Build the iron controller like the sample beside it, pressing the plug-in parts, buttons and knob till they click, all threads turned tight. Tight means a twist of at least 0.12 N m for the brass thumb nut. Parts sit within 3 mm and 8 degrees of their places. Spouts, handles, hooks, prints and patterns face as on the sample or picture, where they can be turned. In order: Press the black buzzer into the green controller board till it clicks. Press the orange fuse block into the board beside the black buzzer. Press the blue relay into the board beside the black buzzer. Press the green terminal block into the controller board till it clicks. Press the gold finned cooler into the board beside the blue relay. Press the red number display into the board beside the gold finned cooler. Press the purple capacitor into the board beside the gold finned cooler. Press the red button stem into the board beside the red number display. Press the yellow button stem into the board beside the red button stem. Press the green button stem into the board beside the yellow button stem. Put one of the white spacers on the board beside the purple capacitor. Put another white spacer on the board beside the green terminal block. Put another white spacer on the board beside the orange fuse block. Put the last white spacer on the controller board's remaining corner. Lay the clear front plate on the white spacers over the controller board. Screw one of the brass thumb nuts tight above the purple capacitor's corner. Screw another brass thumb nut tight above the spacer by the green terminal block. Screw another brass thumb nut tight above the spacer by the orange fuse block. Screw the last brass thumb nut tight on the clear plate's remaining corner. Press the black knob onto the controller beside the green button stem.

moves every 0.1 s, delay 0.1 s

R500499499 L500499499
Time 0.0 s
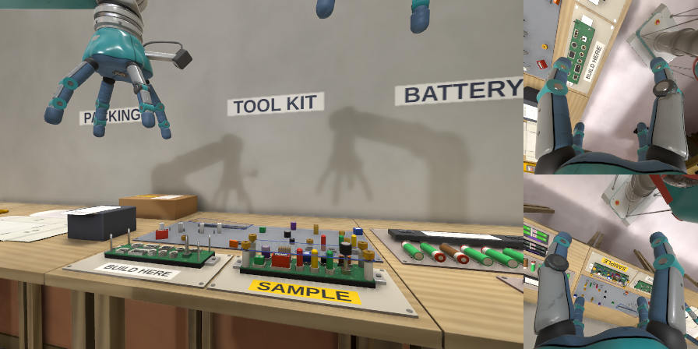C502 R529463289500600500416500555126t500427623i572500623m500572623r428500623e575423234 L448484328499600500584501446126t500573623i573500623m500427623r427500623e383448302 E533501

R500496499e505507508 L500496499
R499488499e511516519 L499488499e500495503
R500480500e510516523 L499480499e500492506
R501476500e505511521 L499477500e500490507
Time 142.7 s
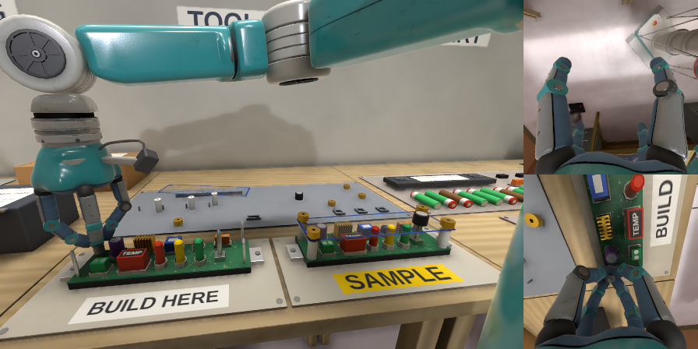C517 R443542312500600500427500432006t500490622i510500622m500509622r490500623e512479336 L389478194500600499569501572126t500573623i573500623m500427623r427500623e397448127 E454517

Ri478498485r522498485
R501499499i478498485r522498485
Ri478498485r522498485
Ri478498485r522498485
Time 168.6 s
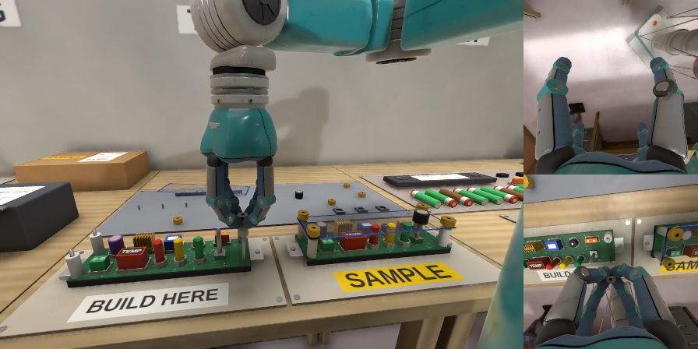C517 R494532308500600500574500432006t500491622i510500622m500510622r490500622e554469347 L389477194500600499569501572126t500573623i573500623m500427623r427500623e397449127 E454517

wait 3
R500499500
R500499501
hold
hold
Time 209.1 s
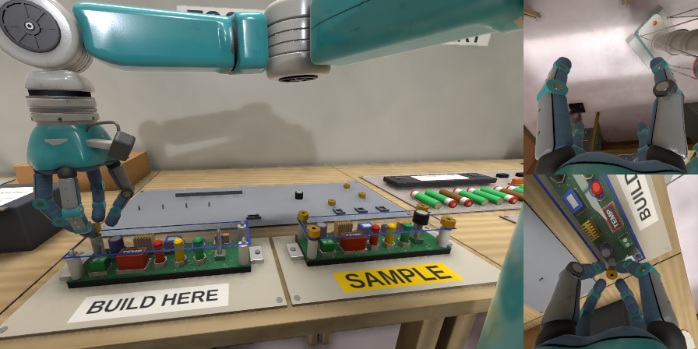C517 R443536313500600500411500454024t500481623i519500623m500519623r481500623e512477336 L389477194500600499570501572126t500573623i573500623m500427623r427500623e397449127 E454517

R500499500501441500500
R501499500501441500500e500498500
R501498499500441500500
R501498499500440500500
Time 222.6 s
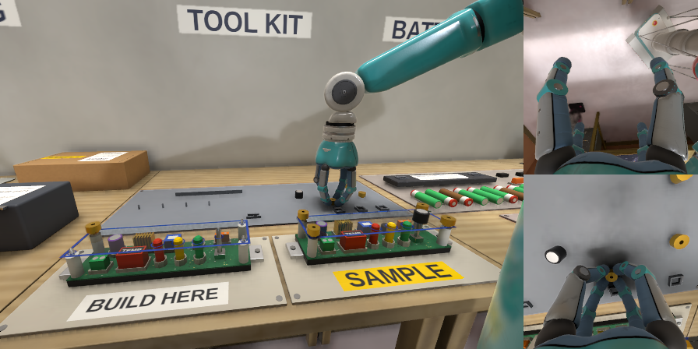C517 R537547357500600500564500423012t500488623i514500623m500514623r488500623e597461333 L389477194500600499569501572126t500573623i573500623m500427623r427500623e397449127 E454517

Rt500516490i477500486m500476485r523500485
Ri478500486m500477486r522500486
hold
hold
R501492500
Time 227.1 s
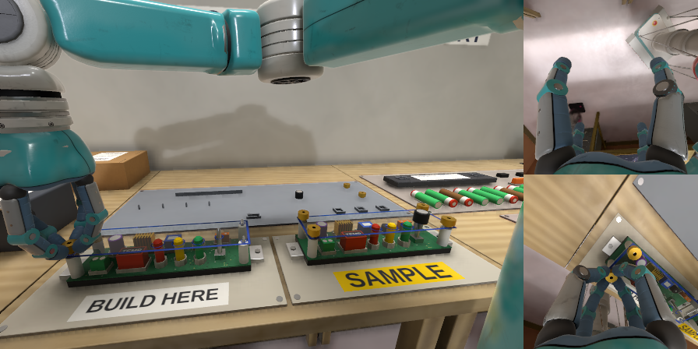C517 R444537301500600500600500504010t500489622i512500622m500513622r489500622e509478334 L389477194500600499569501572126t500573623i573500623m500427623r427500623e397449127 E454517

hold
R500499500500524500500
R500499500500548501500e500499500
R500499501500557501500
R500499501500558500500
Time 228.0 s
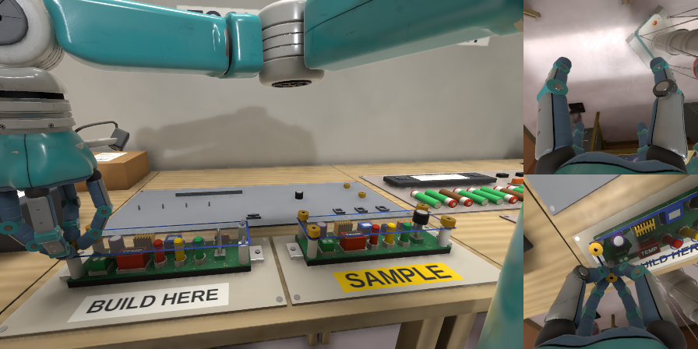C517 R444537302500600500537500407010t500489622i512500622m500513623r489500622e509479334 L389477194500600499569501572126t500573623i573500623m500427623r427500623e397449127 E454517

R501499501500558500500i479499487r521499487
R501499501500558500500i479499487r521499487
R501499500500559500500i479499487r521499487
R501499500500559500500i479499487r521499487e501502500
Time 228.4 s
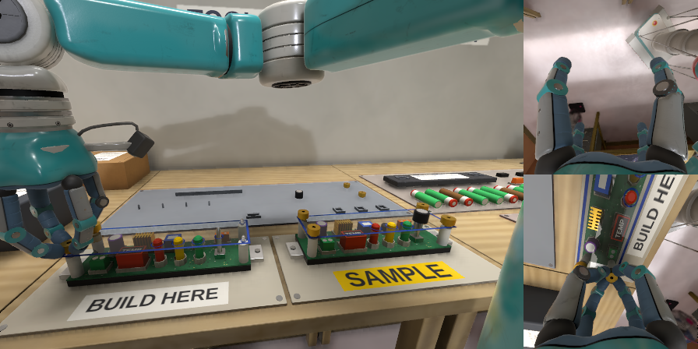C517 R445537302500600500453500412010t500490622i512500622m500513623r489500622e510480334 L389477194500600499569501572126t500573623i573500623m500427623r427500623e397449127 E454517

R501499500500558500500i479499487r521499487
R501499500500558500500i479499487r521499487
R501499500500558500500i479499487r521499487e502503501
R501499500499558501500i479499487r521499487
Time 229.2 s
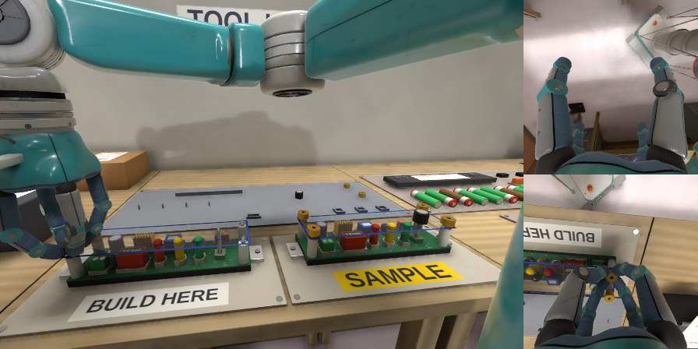C517 R445537301500600500422500562010t500489622i512500622m500513622r489500622e510482334 L389477194500600499569501572126t500573623i573500623m500427623r427500623e397449127 E454517

R501499500499558500500i479499487r520499487 L501499500
R500499500499558500500t500512494i483499491m500482490r516499491
R500499500500558500500t500504498i494500497m500494497r506500497e499502499
R500499500500554500500t500499500i501500500m500501500r499500500
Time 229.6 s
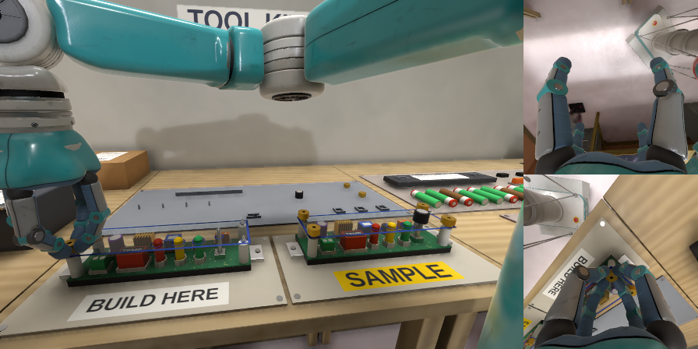C517 R445537301500600500498500600010t500489622i512500622m500512622r489500622e510484334 L389477194500600499570501572126t500573623i573500623m500427623r427500623e397449127 E454517

R501499500500534500500t500498500i502500500m500502500r498500500
R501499500500512500500t500497500i503500500m500503500r497500500
R501499500500502500500t500497500i504500500m500504500r497500500
R501499500500496500500t500495500i505500500m500505500r495500500
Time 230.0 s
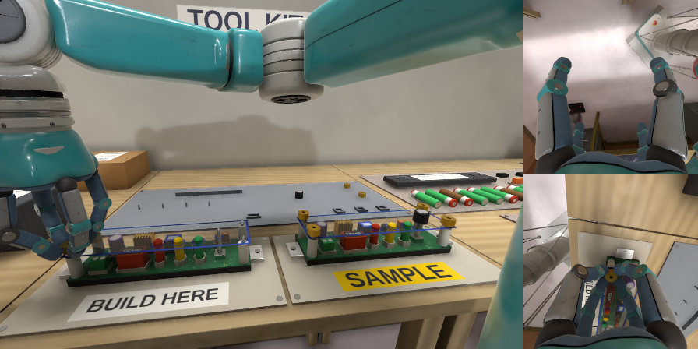C517 R445537301500600500548500587015t500486623i515500623m500515623r486500623e510485334 L389477194500600499569501572126t500573623i573500623m500427623r427500623e397449127 E454517

R500498500500475500500i503500500m500503500
R500496500500453500500
R500495500500443500500
R501496499501441500500m500501500e500493501
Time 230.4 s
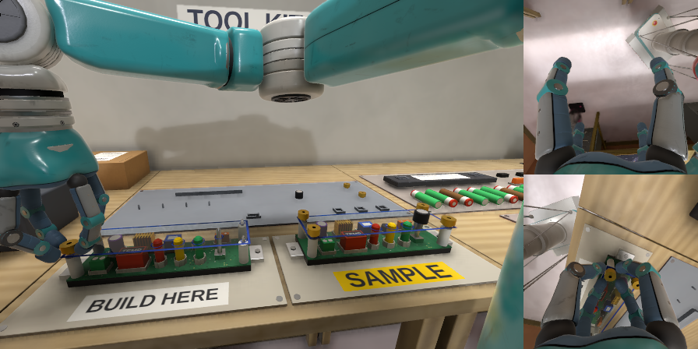C517 R445537302500600500514500599024t500482623i519500623m500518623r482500623e510484334 L389477194500600499569501572126t500573623i573500623m500427623r427500623e397449127 E454517

R500498499501441500500r499500500e499493500
R500499499500441500500
R501499499500441500500
R501499500500440500500
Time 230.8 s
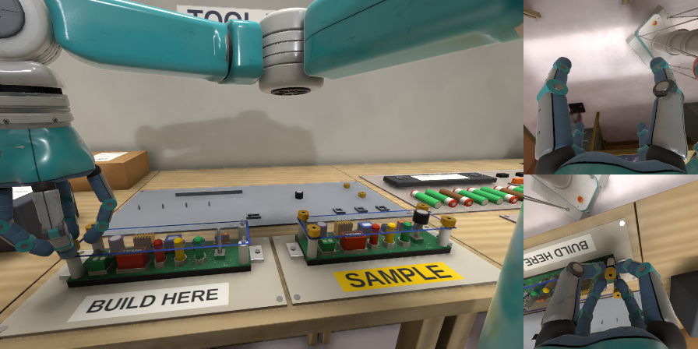C517 R445536301500600500432500574025t500481623i519500623m500519623r481500623e510482334 L389477194500600499569501572126t500573623i573500623m500427623r427500623e397449127 E454517

R500498500500440500500
R500498499501441500500e499494500
R501499499501441500500
R501499500501441500500
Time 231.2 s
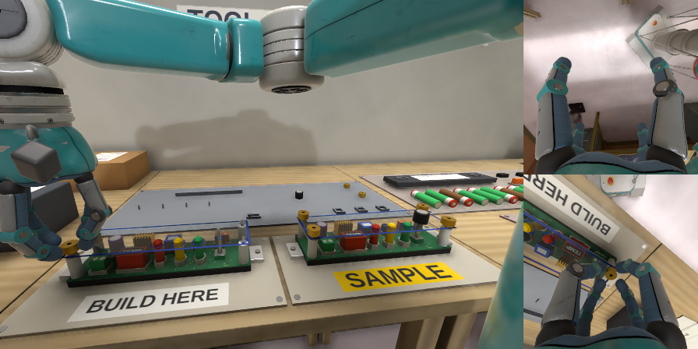C517 R445536301500600500400500493025t500481623i519500623m500519623r481500623e510481334 L389477194500600499569501572126t500573623i573500623m500427623r427500623e397449127 E454517

R501498500500441500500
R500498500500441500500
R500499500501441500500
R500499499501440500500e498496499
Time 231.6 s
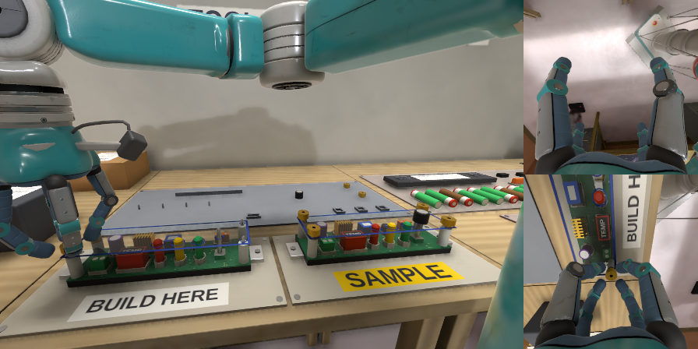C517 R445536302500600500443500418025t500481623i519500623m500519623r481500623e510480334 L389477194500600499569501572126t500573623i573500623m500427623r427500623e397449127 E454517

R501498499501440500500
R501498499500441500500
R501499499500441500500
R500499500501441500500
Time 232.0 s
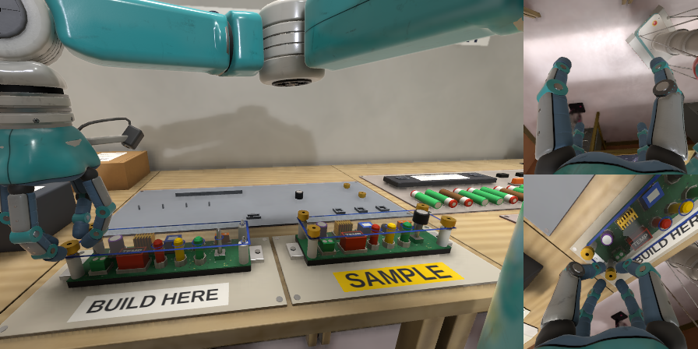C517 R445536301500600500528500404025t500481623i519500623m500519623r481500623e510479334 L389477194500600499570501572126t500573623i573500623m500427623r427500623e397449127 E454517

R500500500501441500500e498496499
R500501499501441500500t500504500i497500500m500497500r503500500
R501501500500441500500t500505500i496500500m500496500r504500500
R501502500500444500500t500505500r504500500
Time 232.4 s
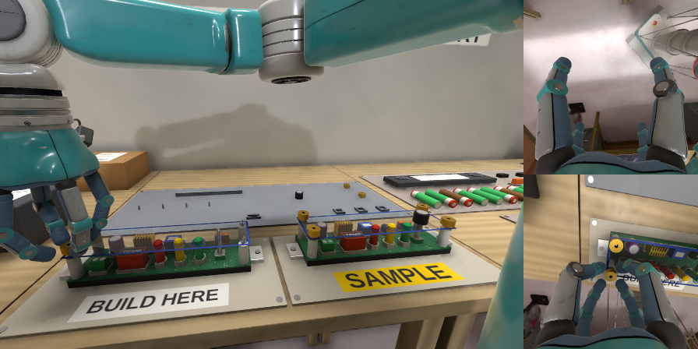C517 R445537301500600500592500461024t500482623i518500623m500519623r481500623e509478334 L389477194500600499569501572126t500573623i573500623m500427623r427500623e397449127 E454517

R501500500500465500500t500505500i496500500m500496500r504500500
R501499499i496500500m500496500r505500500
R501499499500498500500t500500499i496500500m500496500
Rt500504498i496500498m500496498r505500498
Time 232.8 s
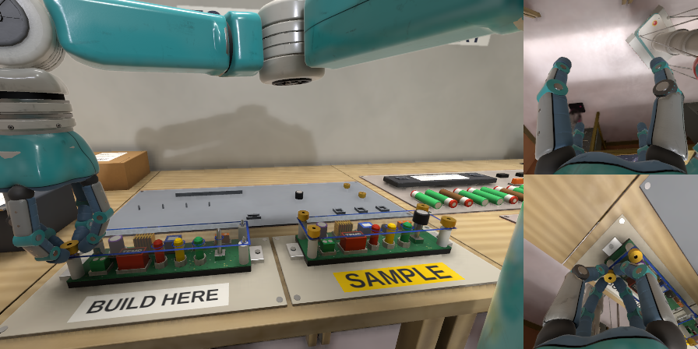C517 R445537302500600500599500514015t500486624i514500623m500515623r485500623e510479334 L389478194500600499569501572126t500573623i573500623m500427623r427500623e397449127 E454517

Rt500511494i488500493m500488493r513500492
R501499499500505500500t500514493i484500490m500485491r517500490
R501499499500525500500i485500491
R501498500500547500500i486500492r515500492e498499499
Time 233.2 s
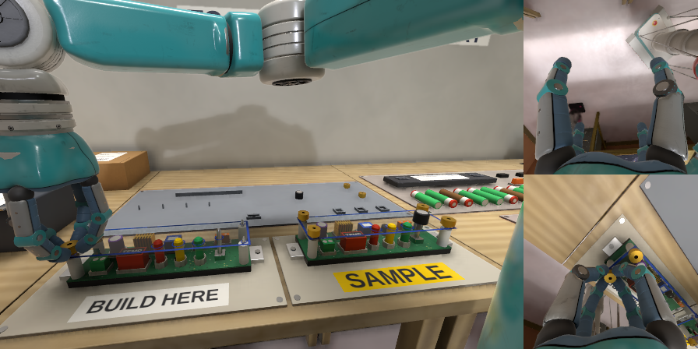C517 R445538301500600500599500511011t500488623i512500622m500512622r487500622e510479334 L389478194500600499569501572126t500573623i573500623m500427623r427500623e397449127 E454517

R501498500500557500500
R501498500500559500500
R501498500500559500500t500511494
R501498500500559500500t500513493i484500491m500484491r517500490
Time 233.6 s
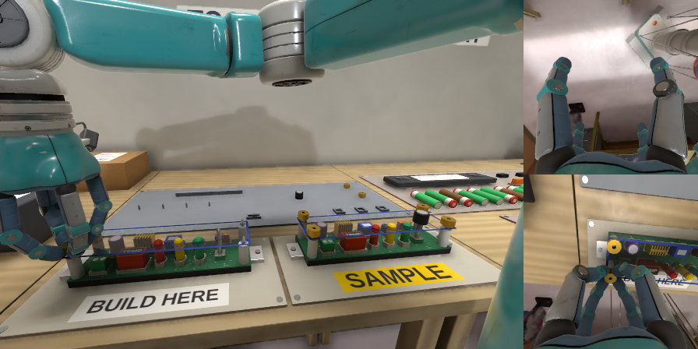C517 R445538302500600500578500438011t500488623i512500622m500512622r487500622e510479334 L389477194500600499569501572126t500573623i573500623m500427623r427500623e397449127 E454517

R500498500500560500500t500514492i482500489m500482489r520500488e500500500
R500498500500560500500t500513493i485499491m500484491r517499490
R500498500500559501500t500512494i486499492m500485492r516499491
R500498500500559501500t500513492i484499490m500483490r518499489
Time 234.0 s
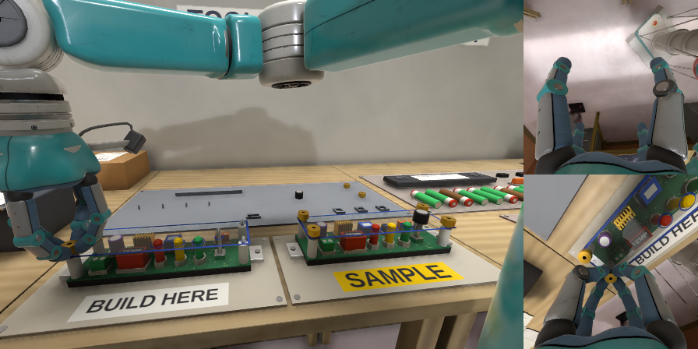C517 R445538301500600500501500400011t500488623i511500622m500512622r487500622e509480334 L389477194500600499569501572126t500573623i573500623m500427623r427500623e397449127 E454517

R500498500499559500500t500515491i481499488m500481488r520499487
R500498500499559500500t500516490i480499487m500479487r521499486e500500500
R500498500500560500500
R500498500500560500500
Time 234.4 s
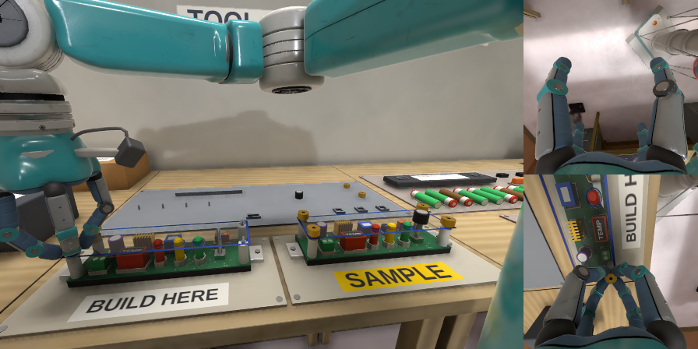C517 R445538301500600500423500436010t500489623i511500622m500512622r488500622e510481334 L389477194500600499569501572126t500573623i573500623m500427623r427500623e397449127 E454517

R500498500500559501500
R500498501500559501500
R500498501500559500500e500501500
R500498501500559500500
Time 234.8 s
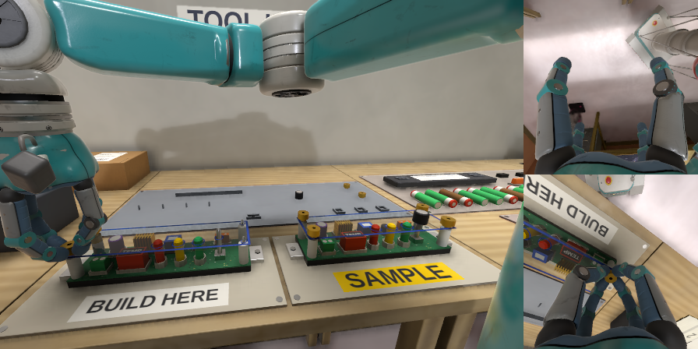C517 R445538301500600500402500520010t500489623i512500622m500512622r488500622e510483334 L389477194500600499570501572126t500573623i573500623m500427623r427500623e397449127 E454517

R501498501500560500500
R501498501500560501500
R501498501500559500500
R501498501500559500500t500512493i485500491m500485491r516500491e501503500
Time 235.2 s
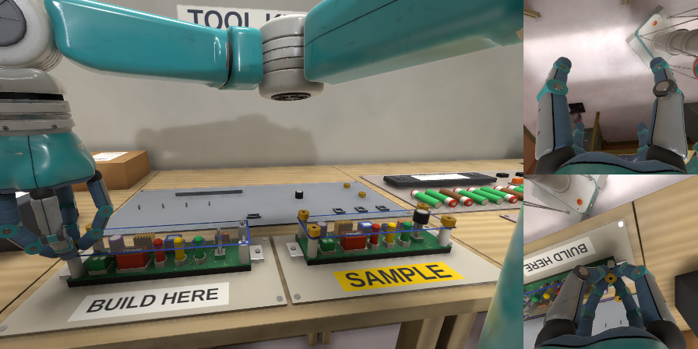C517 R445538301500600500455500589010t500489623i512500622m500512622r488500622e510484334 L389477194500600499569501572126t500573623i573500623m500427623r427500623e397449127 E454517

R501498501500560500500t500504498i494500497m500494497r506500497
R501498501500556500500t500499500i501500500m500501500r499500500
R501498501500535500500t500498500i502500500m500502500r498500500
R501498500500508500500t500497500i503500500m500503500r497500500
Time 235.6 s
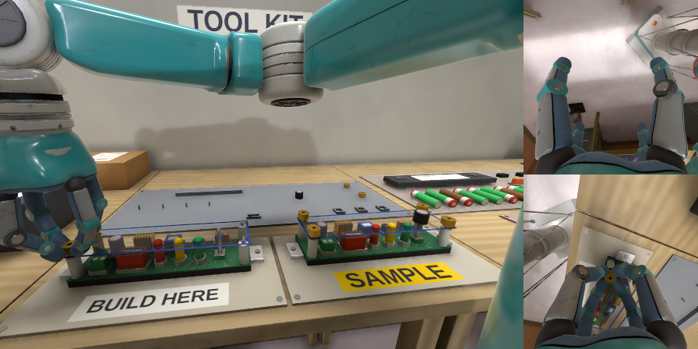C517 R445538301500600500539500592013t500487623i513500622m500513622r487500622e510486334 L389477194500600499570501572126t500573623i573500623m500427623r427500623e397449127 E454517

R501497500500477500500t500497500i503500500m500504500r497500500
R501496500501453500500t500498499i503500500m500503500r498500499e501491502
R501496499501443501500i501500500r499500500
R501496499500441500500t500498499i502500500m500502500r499500500
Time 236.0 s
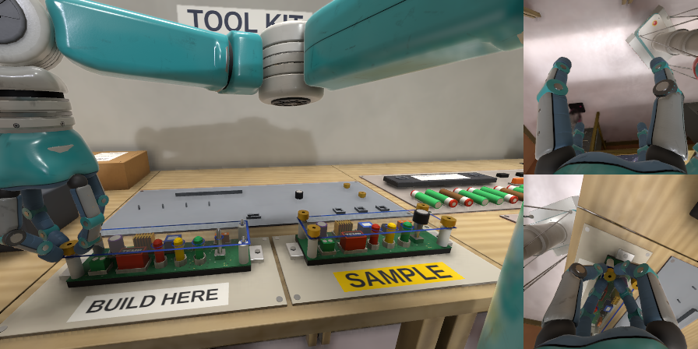C517 R445537302500600500515500599020t500483623i516500622m500516622r484500622e510485334 L389477194500600499569501572126t500573623i573500623m500427623r427500623e397449127 E454517

R501498499500440499500t500498501m500501501r499500501
R500499499500440500500t500498501i502500501m500502501r498500501
R500499499500441500500i502500501
R500498499501441500500e499494500
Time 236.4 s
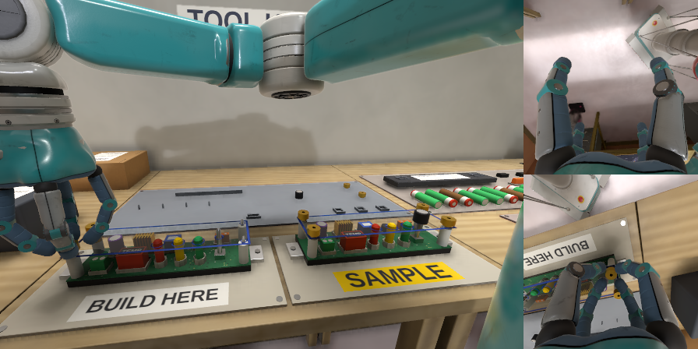C517 R445536301500600500432500573023t500481623i517500622m500518623r482500623e510483334 L389477194500600499569501572126t500573623i573500623m500427623r427500623e397449127 E454517

R500498500501441500500
R501498499500441500500
R501499499500441499500
R501499500501440500500
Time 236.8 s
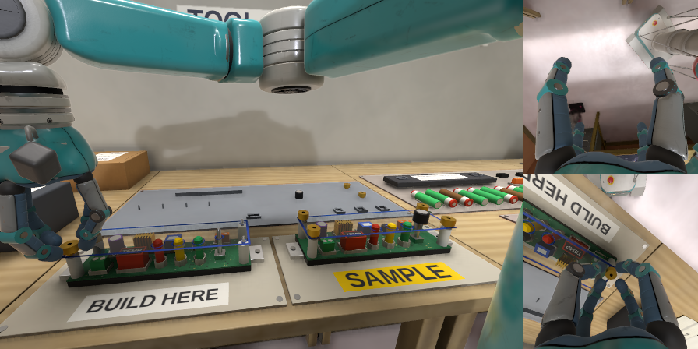C517 R445536301500600500400500493024t500481623i519500623m500519623r481500623e510482334 L389477194500600499569501572126t500573623i573500623m500427623r427500623e397449127 E454517

R500499500501440500500
R500499499500441500500e499495500
R500498499500441500500
R501498500501441500500
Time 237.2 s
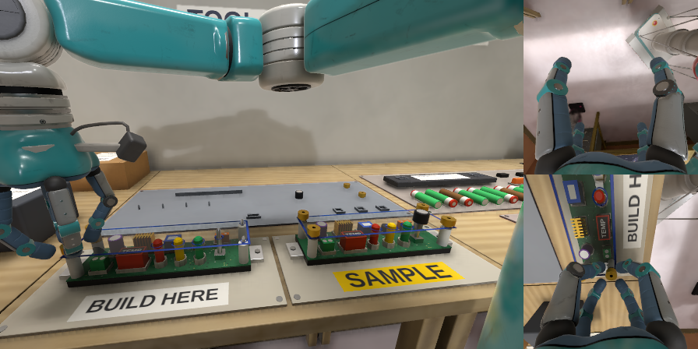C517 R445536301500600500443500418024t500481623i519500623m500519623r481500623e510480334 L389477194500600499569501572126t500573623i573500623m500427623r427500623e397449127 E454517

R501499500501441500500
R501499500500441500500
R501499499500441499500
R501499499501441500500e500496500
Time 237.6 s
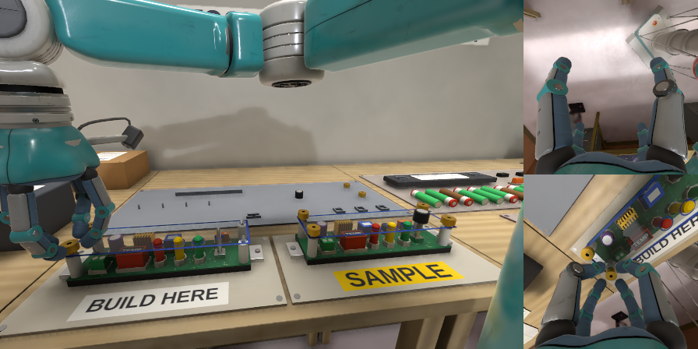C517 R445536302500600500528500404024t500481623i519500623m500519623r481500623e510479334 L389477194500600499569501572126t500573623i573500623m500427623r427500623e397449127 E454517

R500499499501440500500
R500500500500440500500t500505500i496500500m500496500r504500500
R501502500500441500500i495500500r505500500
R501502500500445500500t500506500m500495500
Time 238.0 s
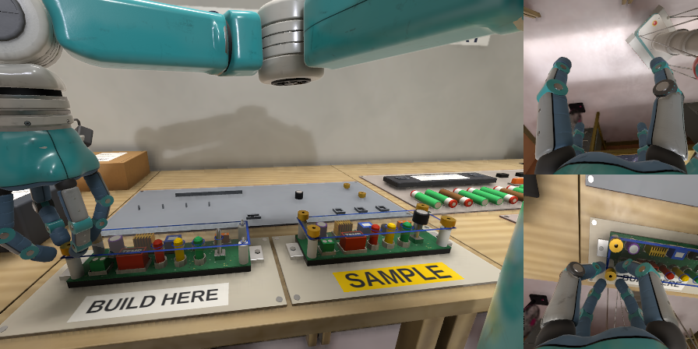C517 R445537301500600500592500462023t500482623i518500623m500518623r482500623e509479334 L389477194500600499569501572126t500573623i573500623m500427623r427500623e397449127 E454517

R501500499501466500500t500505500i495500500m500495500r505500500
R500499499500488500500t500503498i496500498m500497498r504500498
R501499499500498500500t500507495i490500494m500490494r511500494
Rt500511493i485500490m500484490r517500490
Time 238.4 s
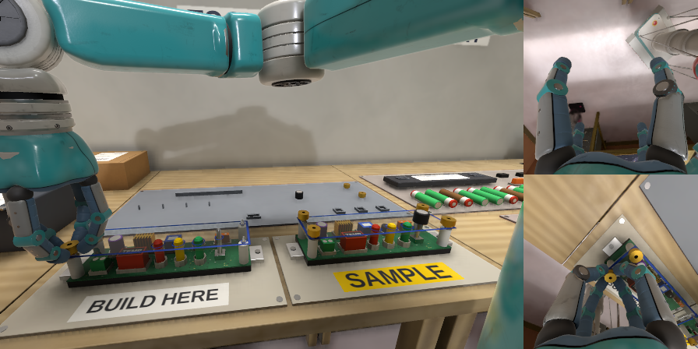C517 R445537301500600500599500514014t500487624i514500623m500514623r486500624e509479334 L389477194500600499569501572126t500573623i573500623m500427623r427500623e397449127 E454517

R501499500500504500500t500513493i483500490m500483490r518500489
R501498500500525500500t500515492i481500488m500480488r521500487e500498500
R501497500500547500500t500515491i480500487r522500486
R501498500500557500500
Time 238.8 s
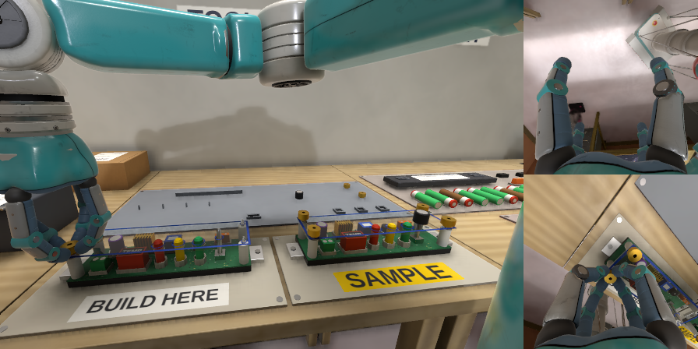C517 R445538301500600500600500498011t500488622i511500621m500512621r487500622e510479334 L389477194500600499569501572126t500573623i573500623m500427623r427500623e397449127 E454517

R501498500500559501500m500480488
R501497500500559501500e501500501
R500497500500559500500t500517489i478500485m500477484r525500483
R500497500500560500500t500519487i475500482m500474481r527500480
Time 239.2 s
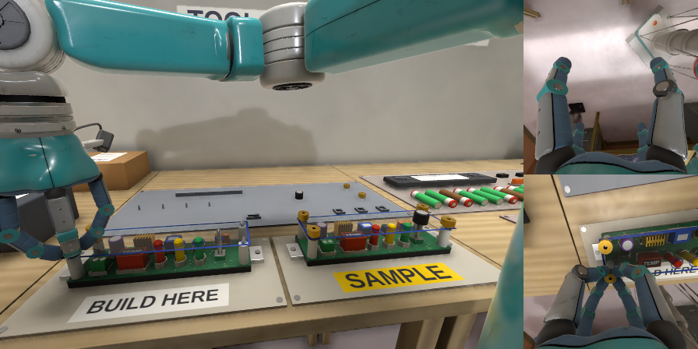C517 R445538301500600500563500422010t500489622i511500621m500512622r488500622e510480334 L389477194500600499569501572126t500573623i573500623m500427623r427500623e397449127 E454517

R500498500500560500500t500520486i472500479m500471478r530500477
R500497500499559501500e500500500
R500497500500559501500r529500478
R500497500500559500500
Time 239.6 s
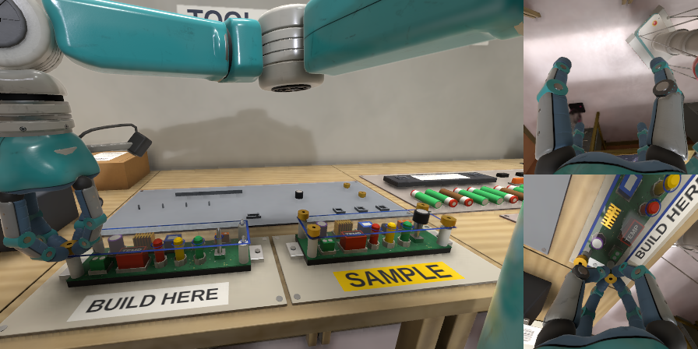C517 R445538301500600500479500402010t500489622i511500621m500512621r488500622e510481334 L389477194500600499569501572126t500573623i573500623m500427623r427500623e397449127 E454517

R500497500500559500500
R500497500500560501500
R500497500500560501500
R500497500499559500500e500500500
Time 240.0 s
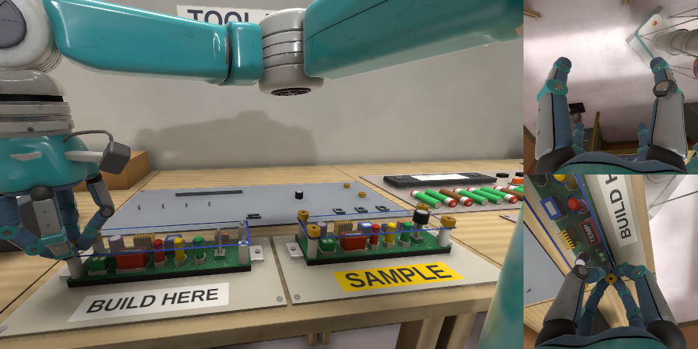C517 R445538301500600501410500455010t500489622i511500621m500512621r488500622e510482334 L389477194500600499570501572126t500573623i573500623m500427623r427500623e397449127 E454517

R500497501499559500500
R501497501500559501500
R501497501500560501500
R501497501500560500500
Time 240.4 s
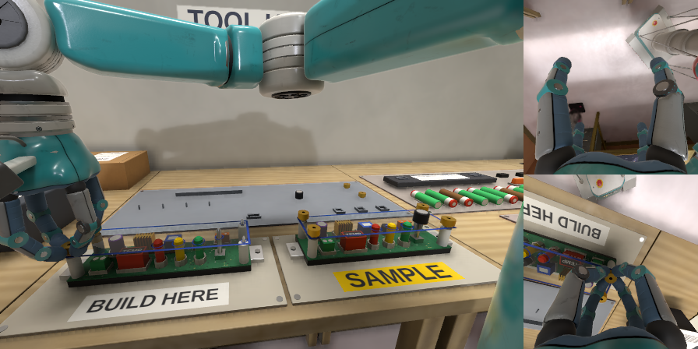C517 R445538301500600500409500541009t500489622i511500621m500512621r489500622e510484334 L389477194500600499569501572126t500573623i573500623m500427623r427500623e397449127 E454517

R501497501500559500500
R501497501500559500500e500501500
R501497501500559500500t500516490i478500485m500478485r523500485
R501497501500560500500t500506497i492500496m500492496r508500496
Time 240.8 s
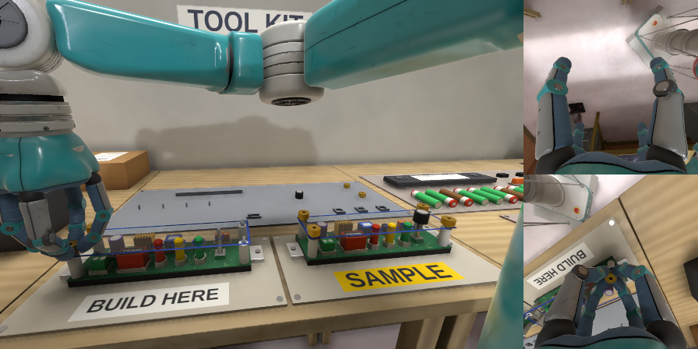C517 R445538301500600500475500597009t500489622i511500621m500512621r489500622e510485334 L389477194500600499569501572126t500573623i573500623m500427623r427500623e397449127 E454517

R501497501500556501500t500499500i501500500m500501500r499500500
R501497500500534501500t500498500i502500500m500502500r498500500
R501498500500508500500t500498499i503500500m500503500r498500499
R501497500501477500500t500498499r498500499
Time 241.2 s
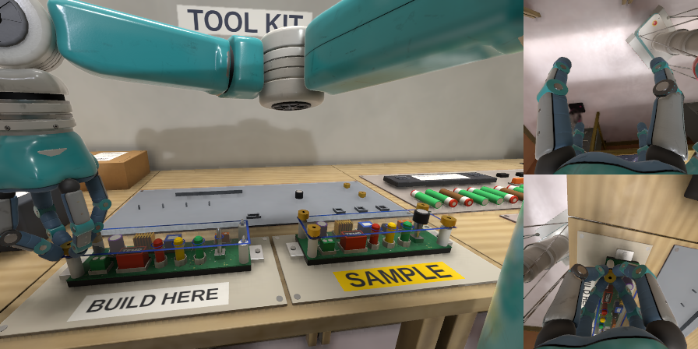C517 R445537301500600500547500588014t500486623i513500622m500513622r486500623e510487334 L389477194500600499569501572126t500573623i573500623m500427623r427500623e397449127 E454517

R501495499501453500500i502500500m500502500
R501495499500443500500
R501497499500441499500e500491501
R500498500501441500500t500499500i501500500m500501500r499500500
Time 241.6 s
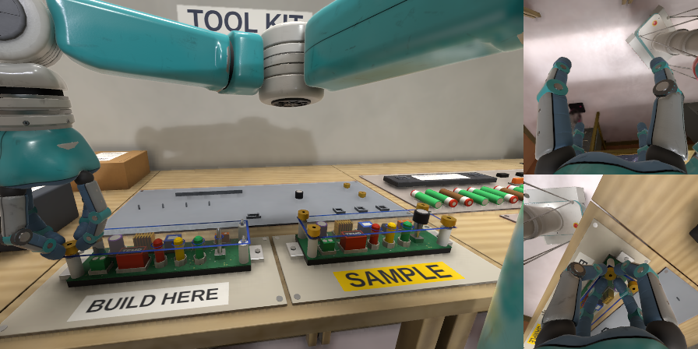C517 R445536301500600500492500600018t500484622i515500622m500515622r484500622e510486334 L389477194500600499569501572126t500573623i573500623m500427623r427500623e397449127 E454517

R500498500501441500500t500498501i502500501m500502501r498500501
R501499499500440499500i503500501m500503501r497500501
R500499499500441499500t500498501
R500499499500441500500m500502501r498500501
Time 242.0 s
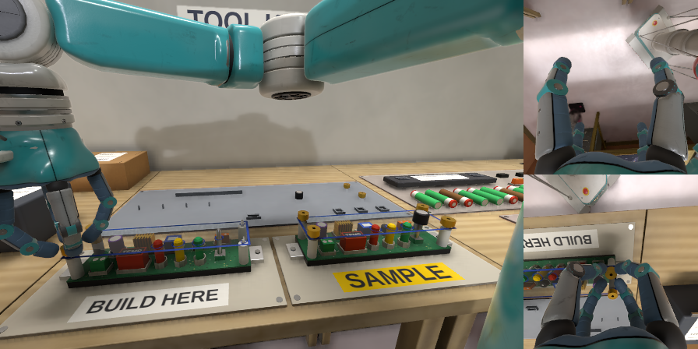C517 R445537302500600500417500556021t500483622i517500622m500517622r483500622e510484334 L389478194500600499569501572126t500573623i573500623m500427623r427500623e397449127 E454517

R501498499500441500500
R501498500501440500500e500494501
R500499500501440500500
R500499499500441500500
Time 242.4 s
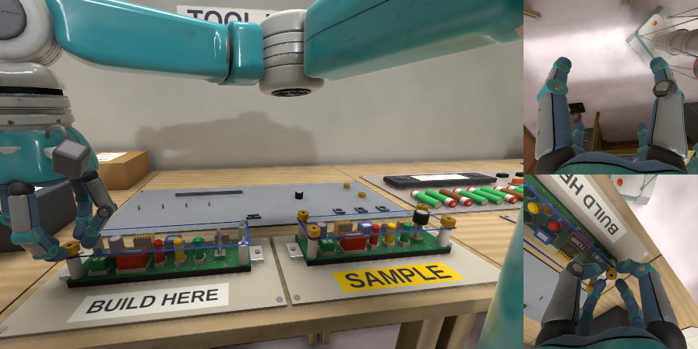C517 R445536302500600500404500471024t500482623i518500623m500519623r481500623e510482334 L389477194500600499569501572126t500573623i573500623m500427623r427500623e397449127 E454517

R501498499500441500500
R501498500501441500500
R500498500501441500500e500496500
R500499500501441500500
